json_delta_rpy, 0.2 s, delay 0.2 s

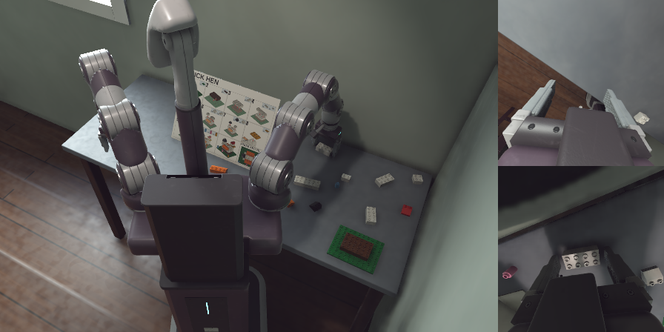R 465 -436 20, 0 0 -100, -61 -79 0, 85. L 393 359 100, 0 0 -100, 0 -100 0, 94. Base. Camera -713 -119 1252, 66 -1 -75, -1 -100 0

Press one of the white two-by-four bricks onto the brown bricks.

{"right": {"position": {"x": -0.5, "y": 0.1, "z": -0.1}, "rotation": {"roll": 0.0, "pitch": 0.1, "yaw": 0.0}, "grip": 0.48}}
